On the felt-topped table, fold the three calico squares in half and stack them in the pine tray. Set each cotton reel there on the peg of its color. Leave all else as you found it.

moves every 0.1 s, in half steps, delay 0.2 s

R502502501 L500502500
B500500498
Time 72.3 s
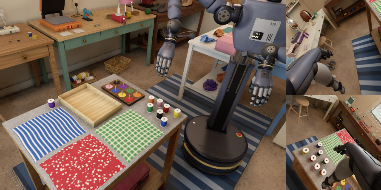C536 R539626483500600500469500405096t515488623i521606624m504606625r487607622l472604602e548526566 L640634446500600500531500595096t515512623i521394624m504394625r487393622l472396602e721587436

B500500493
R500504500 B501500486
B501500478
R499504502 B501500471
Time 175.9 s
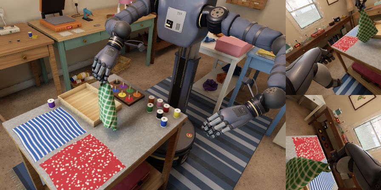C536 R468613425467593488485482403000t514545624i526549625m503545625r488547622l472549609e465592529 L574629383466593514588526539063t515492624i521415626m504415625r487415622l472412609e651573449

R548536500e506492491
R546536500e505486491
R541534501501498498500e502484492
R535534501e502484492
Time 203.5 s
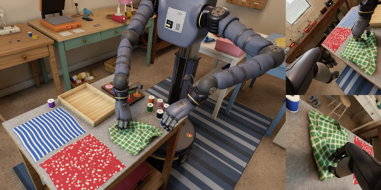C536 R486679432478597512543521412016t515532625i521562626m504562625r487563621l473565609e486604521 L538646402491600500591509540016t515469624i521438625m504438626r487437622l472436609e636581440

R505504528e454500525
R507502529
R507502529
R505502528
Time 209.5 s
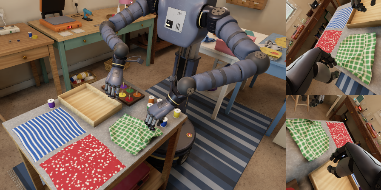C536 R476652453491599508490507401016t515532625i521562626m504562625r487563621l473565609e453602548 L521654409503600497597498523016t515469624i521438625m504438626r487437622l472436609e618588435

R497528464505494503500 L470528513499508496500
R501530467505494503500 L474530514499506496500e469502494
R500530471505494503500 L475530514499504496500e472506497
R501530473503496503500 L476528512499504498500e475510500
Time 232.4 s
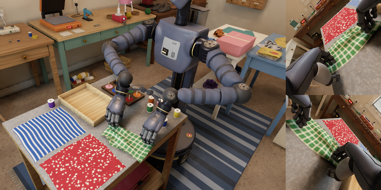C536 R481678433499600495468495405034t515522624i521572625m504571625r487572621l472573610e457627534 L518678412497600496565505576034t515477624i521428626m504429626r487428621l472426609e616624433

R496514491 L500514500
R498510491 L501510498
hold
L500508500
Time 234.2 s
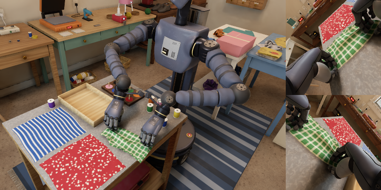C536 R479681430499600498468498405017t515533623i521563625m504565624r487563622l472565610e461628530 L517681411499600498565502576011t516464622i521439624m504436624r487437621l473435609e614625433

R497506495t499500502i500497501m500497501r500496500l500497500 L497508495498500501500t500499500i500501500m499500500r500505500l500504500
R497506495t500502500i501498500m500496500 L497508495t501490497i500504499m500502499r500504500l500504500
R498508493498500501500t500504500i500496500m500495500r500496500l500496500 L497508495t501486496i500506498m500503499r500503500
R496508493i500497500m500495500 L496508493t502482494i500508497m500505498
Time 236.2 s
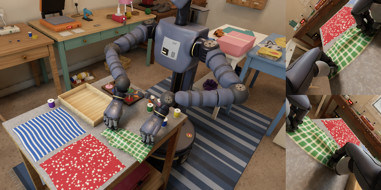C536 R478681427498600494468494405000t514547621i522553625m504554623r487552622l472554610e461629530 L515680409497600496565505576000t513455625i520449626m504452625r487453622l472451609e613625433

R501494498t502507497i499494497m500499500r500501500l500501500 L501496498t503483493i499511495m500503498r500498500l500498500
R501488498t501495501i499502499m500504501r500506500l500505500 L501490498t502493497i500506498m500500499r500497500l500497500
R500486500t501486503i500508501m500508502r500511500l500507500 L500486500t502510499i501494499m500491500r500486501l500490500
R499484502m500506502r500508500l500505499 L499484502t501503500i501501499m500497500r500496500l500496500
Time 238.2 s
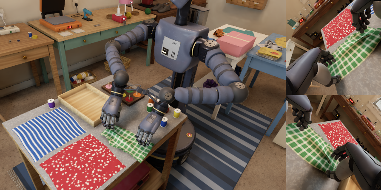C536 R477672425499600498468498405042t515518624i521575625m504575625r487576622l472578609e463623528 L513673406499600499565501576042t515482625i521425626m504425626r487425622l473422609e611622432

hold
R499502502
hold
R499502502
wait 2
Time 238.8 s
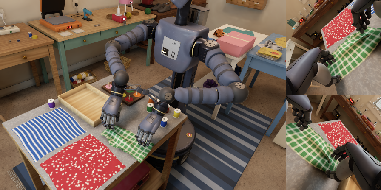C536 R477672426499600498468498405042t515518624i521575625m504575625r487576622l472578609e463623528 L513673406499600499565501576042t515482625i521425626m504425626r487425622l473422609e611622432

R500506500502500499500t500506500i500495500m500495500r500495500l500496500 L498504499t500501500i500499500m500499500r500499500l500499500
R498508499 L499506498
R498512499t500502500i500499500m500499500r500495500l500495500 L497510497501500498500
R499514498502500501500t501507499i500497500m500498500 L497514497
R499516498t500500499i500499500m500499500 L497516497
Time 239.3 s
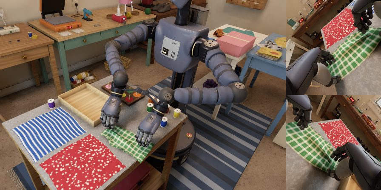C536 R477673426500600499468499405033t515523624i521571625m504571625r487571622l472574609e463623527 L513674406499600499565501576043t515482625i521424626m504424626r487424622l473422609e611622432

R499516498t500505499i500496499m500498499 L499516498
R498516499t500498501i500499500m500499500 L499514498501500498500
R498516499501500498500i500501500 L500514500
R498516499i500501500 L500514500
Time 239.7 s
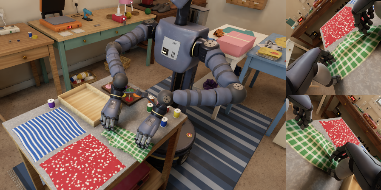C536 R476676425500600500468500405028t515526624i521568625m504570625r487570622l472572609e464624527 L513677405500600499565500576044t515483625i521424626m504424626r487424622l473422609e610623432

R500514500 L500514500e502492499
R500514500 L500512500
R499512502 L500510500
R499510502t499500499 L499510502
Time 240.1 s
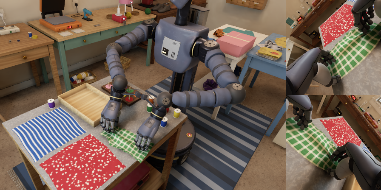C536 R476680425501600501468501405030t516524625i521569625m504569625r487570622l472572609e465627527 L513679405501600500565500576044t515483625i521424626m504424626r487424622l473422609e609623432

hold
R500506500t499500500 L499506502
hold
hold
hold
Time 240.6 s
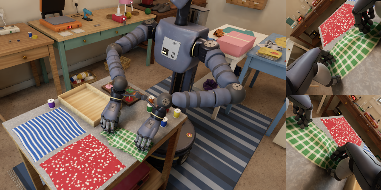C536 R476680425500600500468500405030t515524624i521569625m504569625r487570622l472572609e465627527 L513680405500600499565500576044t515483625i521424626m504424625r487424622l473422609e609624432

hold
Rt500501499i500501500r500498500l500497500 L500508500t500499500i500501500r500503500l500503500
R499506502t500506499i500499500m500499500r500495500l500495500 L501508502t501493499i500504499m500502499r500506500l500506500
R501506504t501511497i500496499m500498499 Lt501487498i500507499m500504499
Rt501517496i500492499m500495499 L503508505t502480496i500511498m500506499
R501504504t502518494i500490498m500494499l500499500 L505506505t502479495i500511498m500506499r500502500l500502500
Rt501514496i500492498m500495499r500499500l500498500 L505506505t501485496i500510498m500506499r500503500l500504500
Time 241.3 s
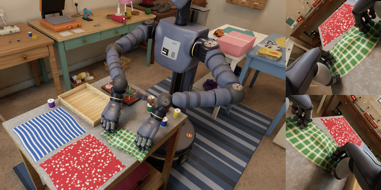C536 R476680426500600500468500405020t516532623i521567624m504568624r487565622l472568609e464627527 L513680406500600499565500576032t515474623i521428625m504426625r487429622l473427609e609624432

R501504502t501509497i499494498m500495499r500497500l500497500 L505504503t500490497i499508499m500507499r500505500l500505500
R501502502i499495499r500496500l500496500 L505504503m500506500r500505500l500505500
R501502504m500497500l500496500 L503504505t500496499i500505499m500505500r500505500l500504500
R501502504t500505499i500493499m500497500r500497500 L503504505i500505499m500504500r500504500l500504500
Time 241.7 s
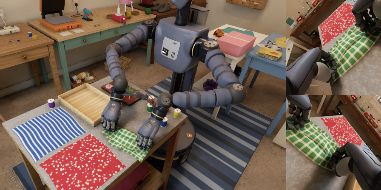C536 R477681427501600501468501405000t517546619i520560623m504561623r487562622l472564609e464627528 L514681407501600499565500576003t517455619i520440623m504435623r487434622l472432609e610624432

Rl500498500 L503504503t500499501i500504500r500504500l500504500
R499502502t500504499r500497500l500498500 L503504503t500502501i500502500
Rt500501500i500495499m500498500l500497500 Lt499504502i500501500m500501501r500503500l500503500
Rt499498501i500497499m500499500r500498500 L500504500t499506502m500500501
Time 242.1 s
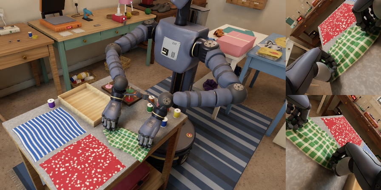C536 R477680427501600500468501405000t517546620i521560624m504560624r487559622l473561609e463627528 L514681408500600499565500576001t517456620i521441624m504439623r487439622l472437609e611624432

R500504500t499495502i500499499 Lt499506503i500499501r500502500l500502500
Rt499494503i500499500m500500501r500499500 Lt499506502i500498501m500499501
Rt499494502i500501501 Lt500505502r500501500l500501500
Rt500495502m500501501 Lr500501500l500501500
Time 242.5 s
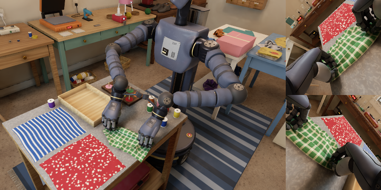C536 R477681427501600501468501405002t516542622i521559624m504559624r487557622l473559609e463627528 L514681408501600500565500576007t515462622i521441624m504439624r487442622l472440609e611624432

Rm500500501r500498500l500498500 Lt500503501
Li500498501
Rr500499500l500499500 Lt500503501
R499504502498500501500t500498500r500502500l500502500 L502506501499500502500t500504501r500498500l500498500
R501506502i500499500m500499500r500504500l500504500 L503506503497500503500t500501501r500501500l501500500
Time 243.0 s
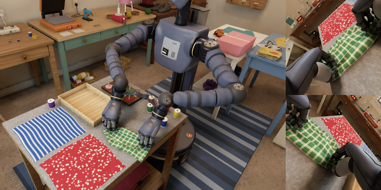C536 R477680427500600500468501405007t515537624i521559625m504559625r487555622l473557609e463627528 L514680408501600500565500576009t515464623i521441624m504439624r487442622l472441609e611624432

R501506502498500501500 Lt500496499i500501500m500501500r500501500l500501500
R501504504498500501500t500502500i500499500r500497500l500497500 L503506503498500501500t501490497i500505499m500503500
R501504504496500501500t501510497i500496499m500497499r500496500 L503506505498500501500t502483493i500509497m500505498
Rt502518494i500492497m500495498 L503506505497500503500t502484494i500509497m500505499r500501500l500501500
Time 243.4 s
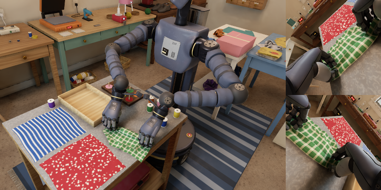C536 R477680428499600499468499405008t515535624i521559625m504559625r487558622l473560609e462628529 L515680408499600498565502576008t515462623i521440625m504439625r487443622l473440609e612624432

R499504502498500501500t502519492i500490496m501494497 L503504503i500508497m500504499
R499504502496500501500m501495498r500499500 L505504503498500501500r500501500l500501500
R501504504l500499500 L503504503498500501500t501488495i499509497m500502499r500502500l500502500
R499504504498500501500 L501504502498500501500i499510497
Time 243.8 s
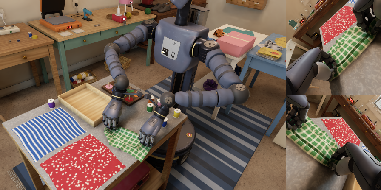C536 R477680428499600496468496405000t516543622i521557624m504556624r487554622l473556609e461628530 L515681409497600496565505576000t516455621i521442624m504444624r487444622l472442609e613625432

Rt501515494 Lm501502499
Rr500499500 L502504501t501488495r500501500
Li499511496m500503499l500501500
Ri498489496m500495498l500499500 Lm500503499r500501500
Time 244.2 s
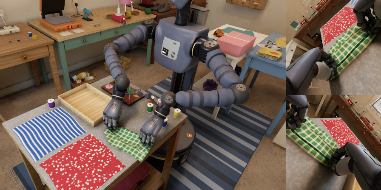C536 R477681429498600494469494405000t517543622i522557625m504556624r487554622l473555609e460629531 L516681409496600495565507576000t516454621i521442625m504444623r487446622l472444609e614625433

Lt501487494
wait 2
Rt502515493
hold
R500500500 L500502500
R500496500 L500498500
R498490499i500489496 L500490500
R500486500 L500484500
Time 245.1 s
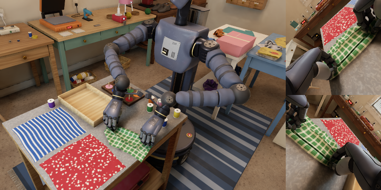C536 R477680429498600494469494405000t516544622i520558625m504556624r487553622l473554609e460629531 L516680409496600495565507576000t516454621i521442625m504444624r487447622l472445609e614625433

R500484500 L500482500
R500484500e496478499 L500484500
R500484500 L500484500
R500484500 L500486500
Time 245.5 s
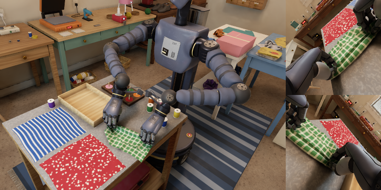C536 R477678429498600494468494405000t516544622i521558625m504555624r487553622l473554609e460627531 L516677409496600495565507576000t516454621i521442625m504444624r487447622l472445609e615624433

R500488500 L500490500
R500492500 L500492500
R500496500 L500496500
hold
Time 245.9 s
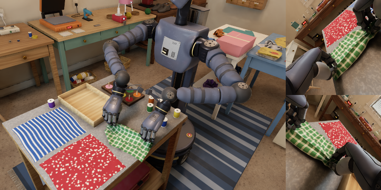C536 R477674429498600494468494405000t516544622i521558625m504555624r487553622l473554609e459624531 L516674409496600495565507576000t516454621i521442625m504444624r487447622l472445609e615622432

hold
hold
R500502500 L500500500
R500498500 L499496498
R499492498 L499490498498500501500
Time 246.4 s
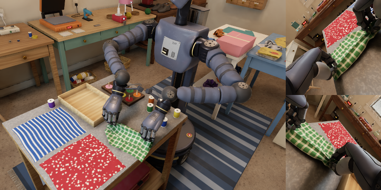C536 R477673429498600494468494405000t516544622i521558625m504555624r487553622l473554609e459624531 L516673409496600495565507576000t516454621i521442625m504444624r487447622l472445609e615622432

R499484498498502499500 L499484498
R499478498498502501500 L499478498
R497472497498500501500 L495470495498502501500
R495466495496500501500 L495464495
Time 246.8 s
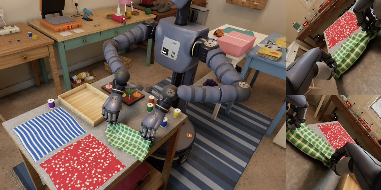C536 R477670428498600493468493406000t516544622i521558625m504555624r487553622l473554609e459623531 L515670409495600494565508576000t516454621i521442625m504444624r487447622l472445609e615621432

R493462494495502503500 L495458495496500501500
R493458494 L493456494495500503500
R495458497498500501500 L493456494495502503500
R494458498495500503500 L493456494
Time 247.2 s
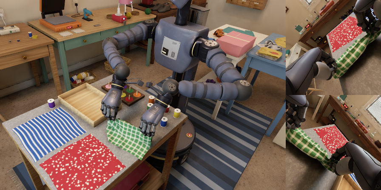C536 R476663427496599491467490406000t516544622i521558625m504555624r487553622l473554609e458620531 L514662407494599491565511575000t516454621i521442625m504444624r487447622l472445609e615619432

R494460498495502503500e493470502 L493456496496502501500e494476498
R494460500496502501500e496470501 L492456498495502503500
R494458500496502501500e495470503 L494456498495500503500
R494458500495502503500 L492456498495500503500
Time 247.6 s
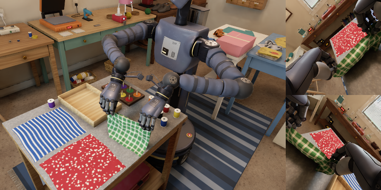C536 R474652426494599487467486407000t516544622i521558625m504555624r487553622l473554609e457614531 L512651406492599488566514574000t516454621i521442625m504444624r487447622l472445609e614615432

R491458502495502503500 L490456499495502503500
R491458502495502503500 L490456499496502501500
R491458502 L490454499495502503500
R491458504495502503500 L490456499495502503500
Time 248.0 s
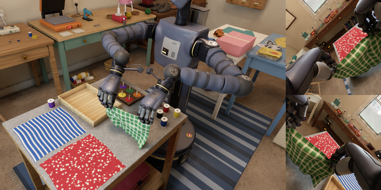C536 R473644426493598484466483408000t516544622i521558625m504555624r487553622l473554609e457611532 L511642405490598485566518573000t516454621i521442625m504444624r487447622l472445609e612613431

R491460504495502503500 L492460500495502503500
R491464504495502503500 L489462501
R491470502 L491468502498502501500
R493476502498500501500 L493474502496502501500
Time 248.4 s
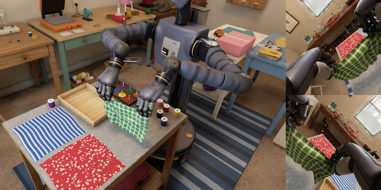C536 R471634426491598481465479409000t516544622i521558625m504555624r487553622l473554609e456607533 L509632405488598482567521571000t516454621i521442625m504444624r487447622l472445609e610610431

R496482501498500501500 L496482501
R498488501 L496486501e494482500
R498494501e499486504 L498494501499500502500
hold
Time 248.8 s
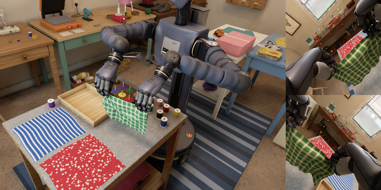C536 R469629427489597479465477409000t516544622i521558625m504555624r487553622l473554609e455604534 L507626406488597480568523570000t516454621i521442625m504444624r487447622l472445609e608607431

hold
hold
hold
hold
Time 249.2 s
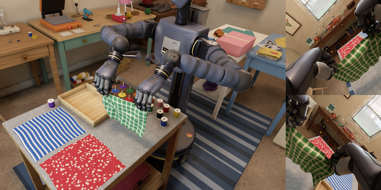C536 R469628427489597479465477409000t516544622i521558625m504555624r487553622l473554609e455603534 L507626406487597480567524570000t516454621i521442625m504444624r487447622l472445609e609606431

L500500500
hold
hold
hold
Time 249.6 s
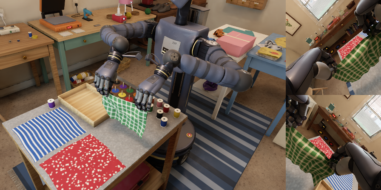C536 R469628427489597479465477409000t516544622i521558625m504555624r487553622l473554609e455603534 L507626406487597480567524570000t516454621i521442625m504444624r487447622l472445609e609606431

hold
hold
hold
hold
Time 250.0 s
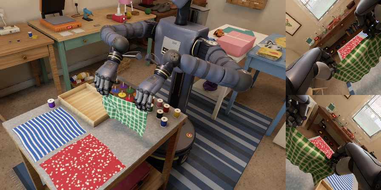C536 R469628427489597479465477409000t516544622i521558625m504555624r487553622l473554609e455603534 L507626406487597480567524570000t516454621i521442625m504444624r487447622l472445609e609606431

hold
hold
hold
hold
hold
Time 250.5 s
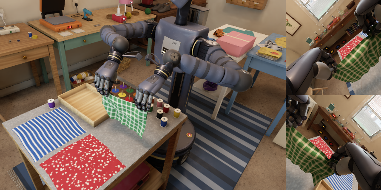C536 R469628427489597479465477409000t516544622i521558625m504555624r487553622l473554609e455603534 L507626406487597480567524570000t516454621i521442625m504444624r487447622l472445609e609606431

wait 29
R495502505 L495502503
R490500508 L490502506
R485500510500502500500 L483500510
R480500513 L480500513
R474500518500502500500 L475500514500502500500
R472498519 L471500517
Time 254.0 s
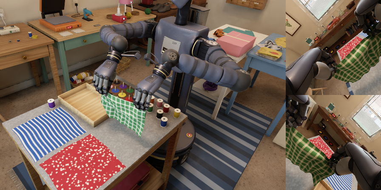C536 R468628428489597479464477410000t516544622i521558625m504555624r487553622l473554609e454603535 L505626407487597480567524570000t516454621i521442625m504444624r487447622l472445609e607606430

R467498522500502500500 L466500520500502500500
R462500525499502502500 L461500523500502500500
R457500530499504502500 L456500525500504500500
R454500531 L451500526
